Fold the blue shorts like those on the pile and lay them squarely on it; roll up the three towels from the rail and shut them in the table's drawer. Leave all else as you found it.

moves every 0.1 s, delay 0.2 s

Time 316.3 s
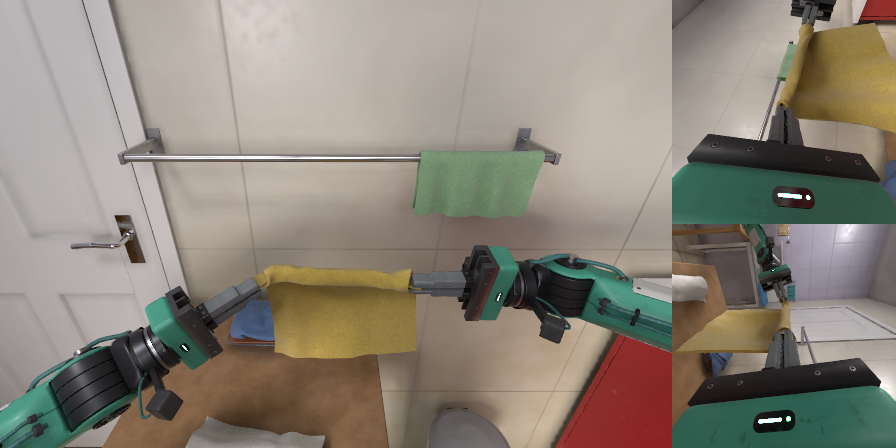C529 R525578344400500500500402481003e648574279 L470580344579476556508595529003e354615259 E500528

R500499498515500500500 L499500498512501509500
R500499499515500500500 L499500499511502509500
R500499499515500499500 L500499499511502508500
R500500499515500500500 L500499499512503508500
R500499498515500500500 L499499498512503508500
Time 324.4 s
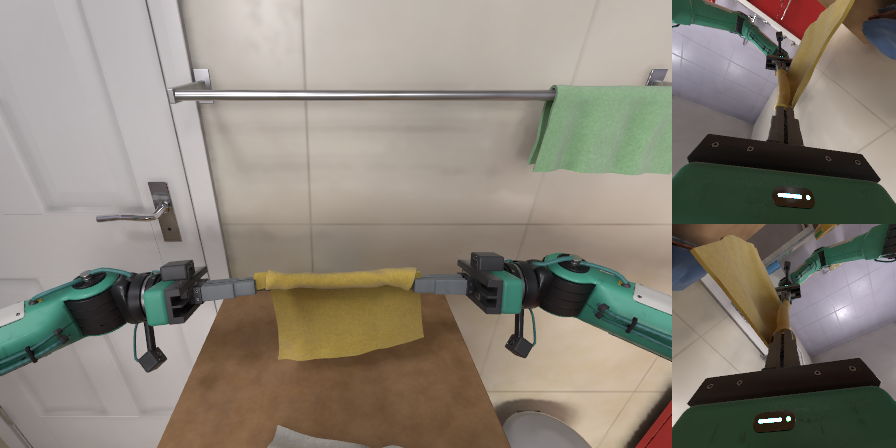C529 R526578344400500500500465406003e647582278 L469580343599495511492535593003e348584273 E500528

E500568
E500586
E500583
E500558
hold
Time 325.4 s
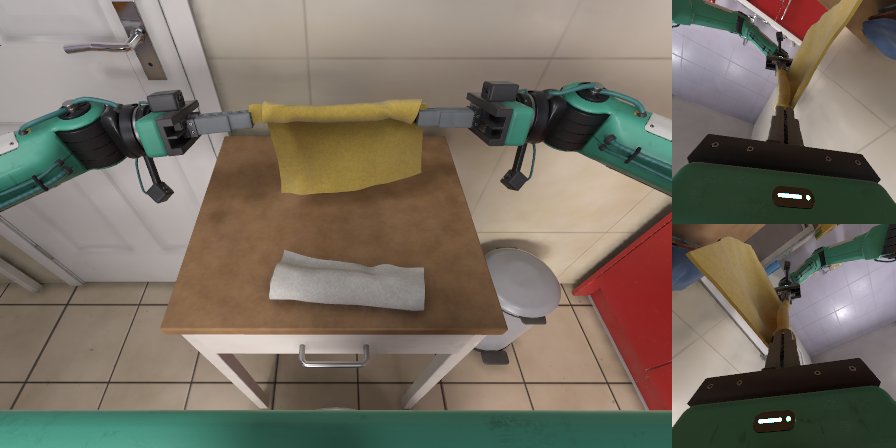C553 R525568347400500500501465406003e647572281 L469570347599495511492535593003e348574276 E500552

hold
R500500499505500500500 L500500499508499502500
R500500499509501499500 L500500499516498503500
R500500498511501499500 L500500499519497504500
R500500498511501499500 L500500498519497504500
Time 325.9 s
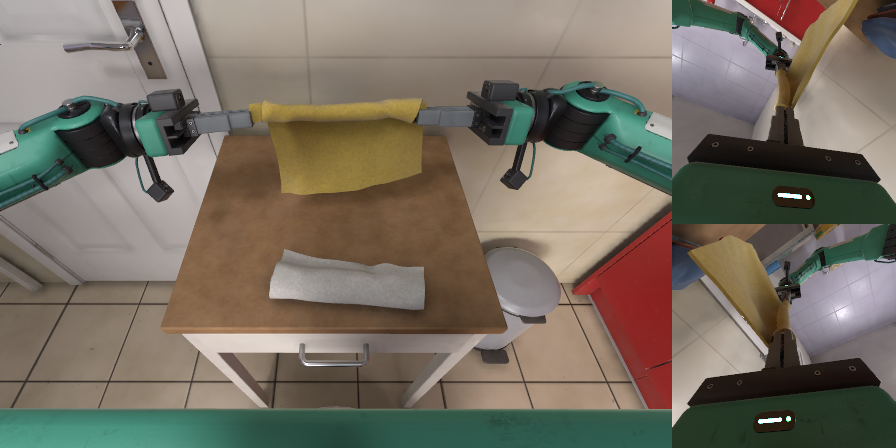C553 R525569347400500500501467405003e647572281 L469570347599495511491531595003e348574276 E500552

R500501498511501499500 L500501498519497504500
R500501499511501499500 L500501498520498505500
R500501499511501499500 L500501498519498505500
R500501498511501499500 L500501498519498505500
R500501498511501499500 L500501498519497505500
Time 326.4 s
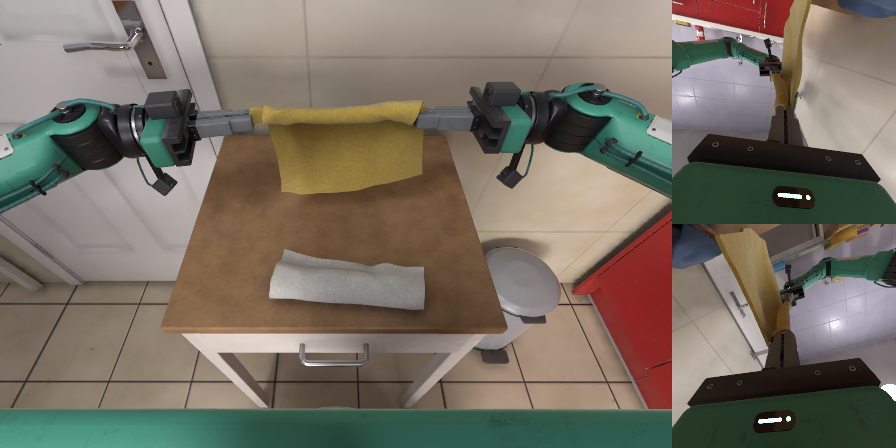C553 R525569347400502502498488401003e648574280 L469571346599499515485492599003e347576274 E500552

R500501498511501499500 L500501498519497505500
R500501498511500499500 L500501498519498505500
R500502497510500499500 L500502498519498505500e500499499
R500502498510501499500 L500501498519498506500
R500501497511501498500 L500501498519498506500
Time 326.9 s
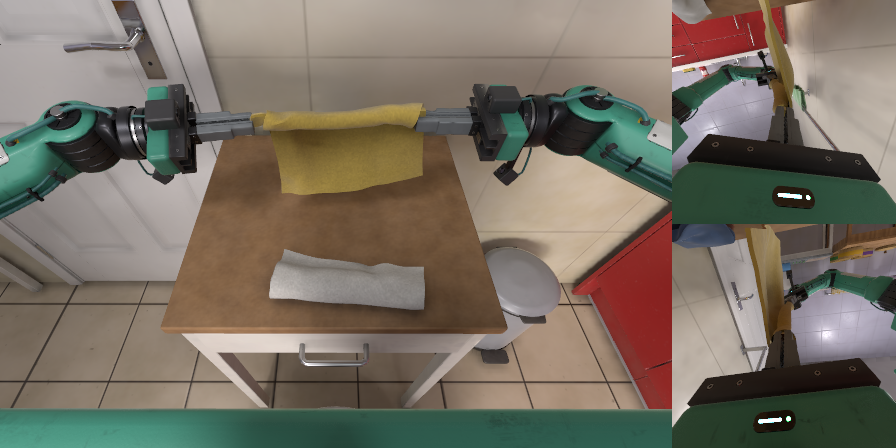C553 R525570346400503503497506400003e648575280 L469572346598503519483461591003e347577273 E500552

R501501497511501498500 L500502498518498506500
R500502498511501498500 L500502498518498506500
R500502498511501498500 L500501497519498506500
R500501497510500499500 L500502497518498506500
R500501497510500499500 L500502497518498507500
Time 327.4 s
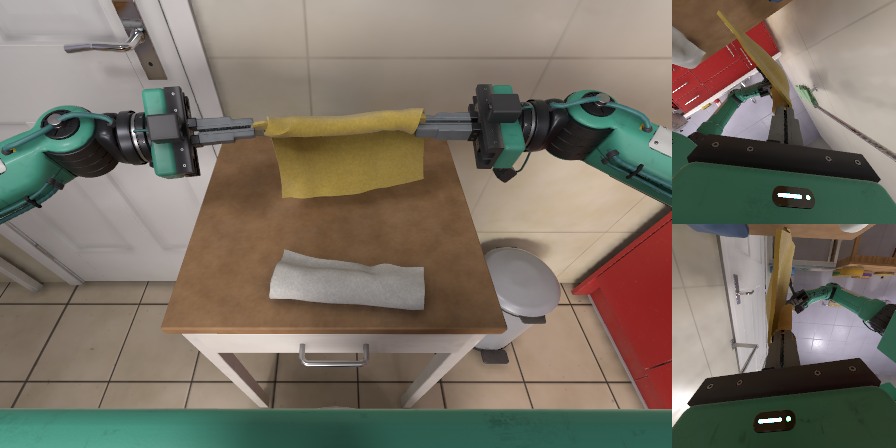C553 R526572346400505506496525403003e648577278 L469573346597506524487432572003e346577271 E500552

R500502498510501498500 L500502498518498507500
R500502498511501498500 L500502498518498507500
R500502498511501498500e501499499 L500502497518499507500
R500502497510500498500 L500502497518498508500
R500502497510500498500 L500502498517498508500
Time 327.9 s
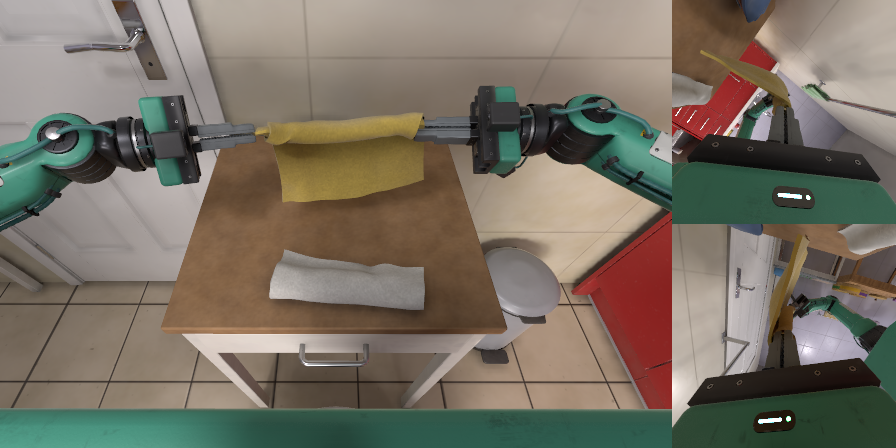C553 R525573345401506508496545411003e649578277 L469575345595510531495410543003e345577269 E500552

R500503496510501498500 L500502497517498508500
R501503496510501498500 L500503497517498508500
R501502497510501497500 L500503497517497509500
R500503497510501497500 L501504496516497509500e497483500
R499503496510500497500 L500503496516496510500e496480499
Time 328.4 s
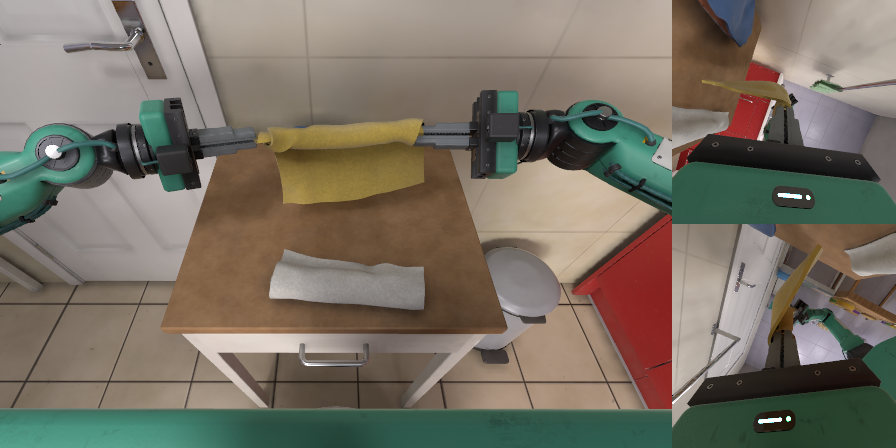C553 R525575344401508510496558419003e649578275 L469576344592513537507402516003e344575268 E500552

R500504496510500498500 L500504496516496510500e498482500
R500503496510501498500 L500504496516497510500
R500504496510501497500 L500504496515498510500
R500504496510500497500 L500504496515498511500
R500503496509500497500 L500504496515497511500
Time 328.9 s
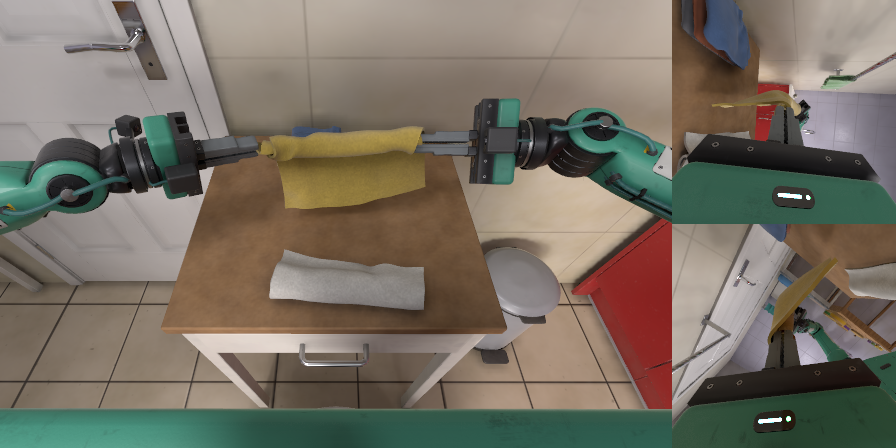C553 R525577343401510513498572431003e650579274 L469579342587516546524404488003e343567267 E500552

R500503496509501497500 L500503497516497511500
R500504495510501497500 L500503496516498511500
R500504495510500497500 L500503496515499512500
R500504496510500497500 L500504496514499512500
R500504496510500497500 L500504496514500512500
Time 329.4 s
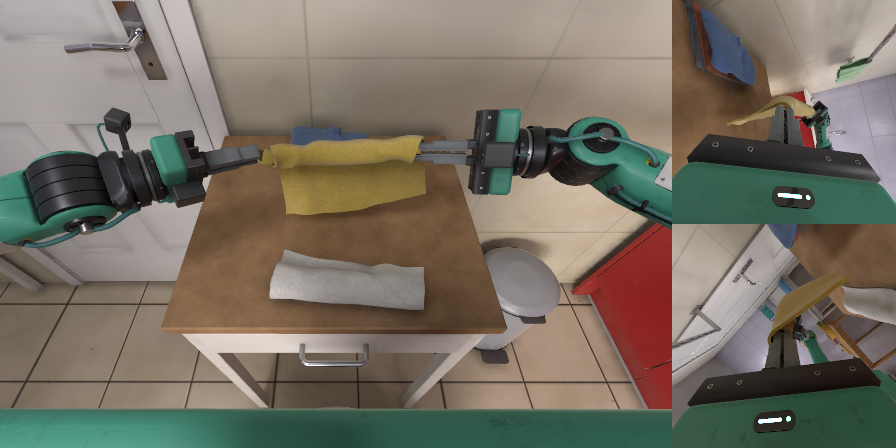C553 R525579341402513517502583444003e651579272 L469581341582519554543417465003e343572266 E500552

R500504496510500496500 L500504496514500512500
R500503496510500496500 L500504496514501513500
R500503496510500496500 L500504496514502513500
R501504496510499496500 L500504496514503513500
R501504496510499496500 L500503496513504513500
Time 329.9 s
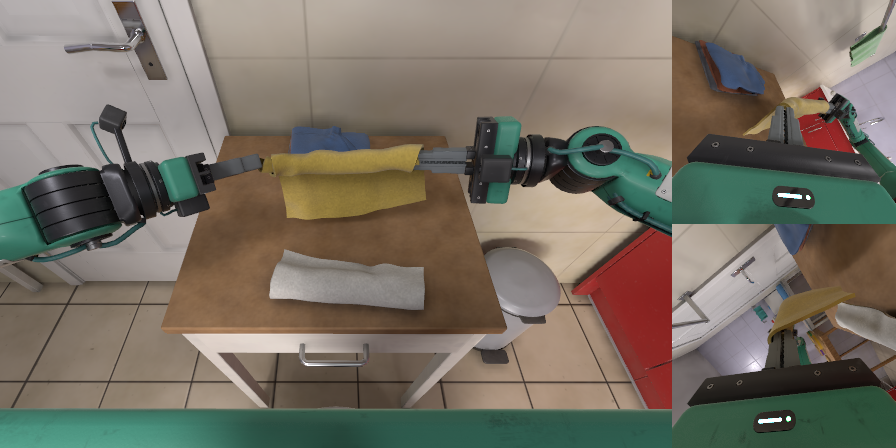C553 R525582339403516519507591460003e651579270 L469583339577523559559439447003e344574266 E500552

R500504496510499496500 L500503497513504513500
R500503497510500496500 L500503497514504513500
R500503497510499496500 L500504496514504513500
R500503496510499496500 L500504496513505513500
R500503496510499496500 L500504497513505513500
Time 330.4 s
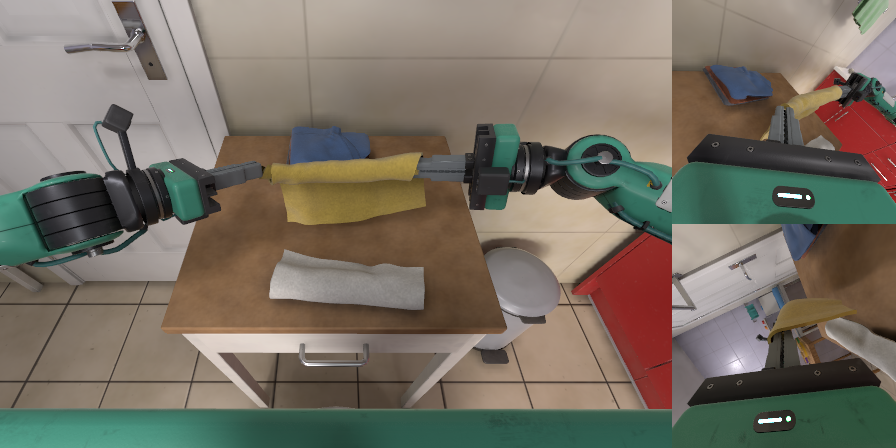C553 R525584338404519522515597478003e652579269 L470586338575526560566473430003e343572267 E500552

R500503497510499496500e501496500 L499503497513505513500
R500504497510499495500 L499504497513505513500
R500503497510499495500 L500504497513505513500
R500504496510498495500 L500504497513505513500
R501503497511498495500 L500503496514505513500
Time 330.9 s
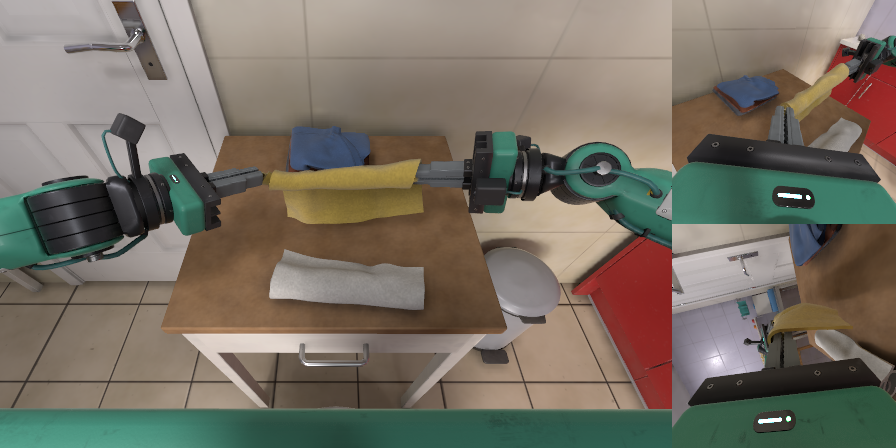C553 R525587336406523524523597496003e653578268 L470588336575530560561505421003e343569268 E500552

R501503497510498495500 L500503496514506513500
R500503497510498495500 L500503497513506513500
R500504497510498495500 L499504497513506514500
R500504497510498495500 L499504497512505513500
R501502497507499497500 L499502498508503508500
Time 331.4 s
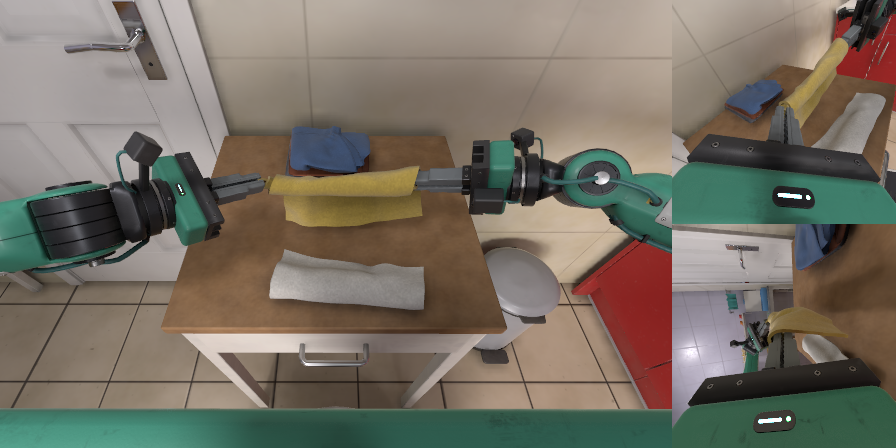C553 R525589336407526525530595513003e653578268 L470590335574532559549535420003e343567268 E500552

hold
L500499499501500501500
hold
hold
hold
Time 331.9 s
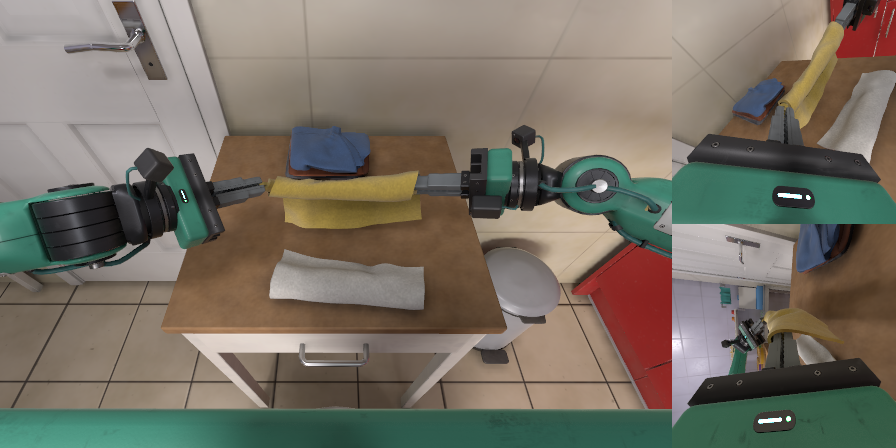C553 R525590335407527526533592523003e653577267 L470591335573534559540550423003e343566269 E500552

hold
hold
hold
hold
hold
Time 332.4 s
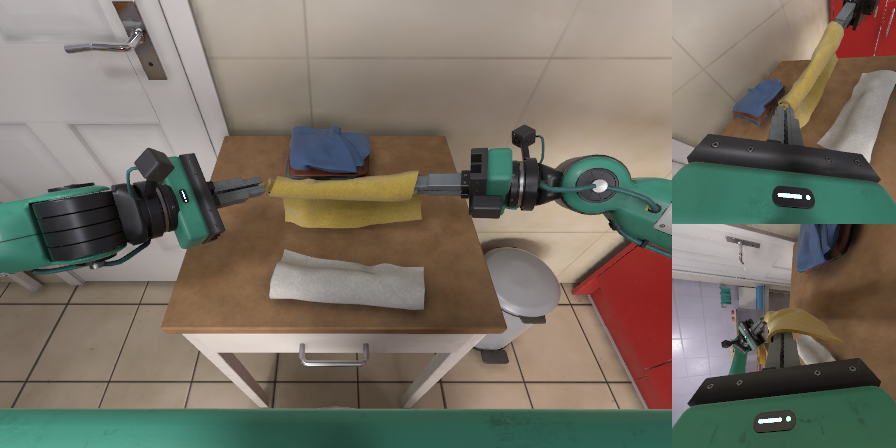C553 R525590335407527526533592523003e653577267 L470591335573534559540549423003e343566269 E500552

R500501499 L499501499
R500503499 L499503499501500501500
R500506499501500499500 L499506500501501502500
R500509500501500498500 L500509501502501503500
R500512501 L500512502502501503500
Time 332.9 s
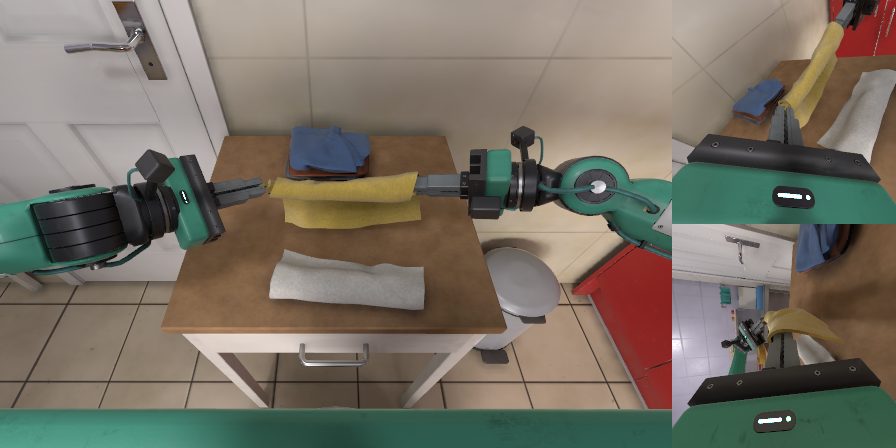C553 R525591335407527526533592523003e653578267 L470592335573534559540550423003e343566269 E500552

R500513502500499498500 L500514502501501504500e503501506
R500514503500499498500 L500514502501501504500e502499506
R501514504500500497500 L500514504502501504500
R501514505500500497500 L500514506501501504500
R500513506500500497500 L500513507501501504500
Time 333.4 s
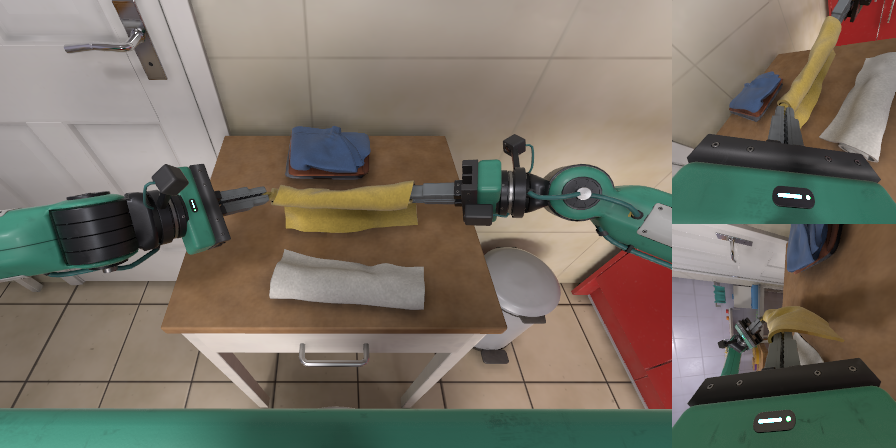C553 R525597336408530525536590523003e652580268 L470598336572537558535553423003e344567271 E500552

R500513509500500497500 L500513509501500504500
R500513511500500496500 L500513510500500504500
R501513512500500496500 L499513512500500504500
R501512512500500496500 L500512513500500504500
R501512512500500496500 L500511513500500503500
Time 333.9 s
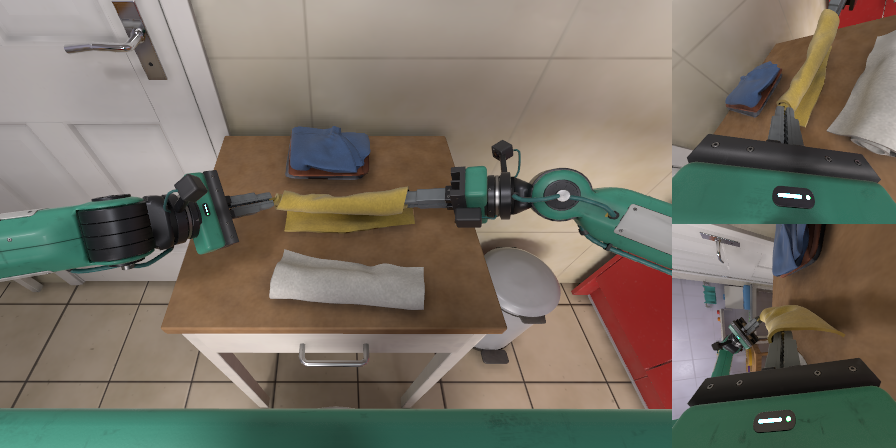C553 R525605341410535525541588523003e649583272 L470607341570542558530556423003e347569276 E500552

R501511512500500496500 L500511512499500503500
R500511512499500496500e494501512 L499511511499500503500
R500511512499500497500e494500512 L499511512499500503500
R501510512499500497500e494502510 L500510511499500502500
R501510511499500497500 L500510511498499502500
